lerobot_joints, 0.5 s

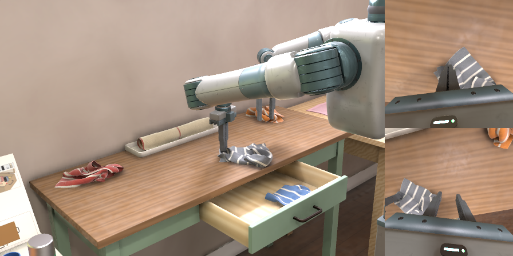R joints 87 37 -104 90 88 -74 74, 658 -230 977, 0 0 -100, -35 -94 -1, 46. L joints 73 9 -91 68 75 -80 74, 677 2 898, 0 0 -100, 23 -97 0, 2. Torso joints 839. Base. Camera -589 1182 1622, 73 -59 -34, -64 -77 -4
{"right_j1.pos": 87.3, "right_j2.pos": 36.9, "right_j3.pos": -103.5, "right_j4.pos": 89.6, "right_j5.pos": 87.6, "right_j6.pos": -74.4, "right_j7.pos": 73.9, "right_grip.pos": 36, "left_j1.pos": 72.9, "left_j2.pos": 9.0, "left_j3.pos": -91.5, "left_j4.pos": 67.8, "left_j5.pos": 75.4, "left_j6.pos": -79.6, "left_j7.pos": 73.9, "left_grip.pos": 2, "t1.pos": 838.7, "forward.pos": 0.0, "left.pos": 0.0, "turn_left.pos": 0.0}

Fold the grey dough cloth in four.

{"right_j1.pos": 87.2, "right_j2.pos": 36.9, "right_j3.pos": -103.5, "right_j4.pos": 89.5, "right_j5.pos": 87.6, "right_j6.pos": -74.3, "right_j7.pos": 73.9, "right_grip.pos": 36, "left_j1.pos": 75.6, "left_j2.pos": 11.5, "left_j3.pos": -90.5, "left_j4.pos": 71.6, "left_j5.pos": 77.1, "left_j6.pos": -82.2, "left_j7.pos": 66.0, "left_grip.pos": 2, "t1.pos": 838.7, "forward.pos": -0.1, "left.pos": 0.0, "turn_left.pos": 0.0}
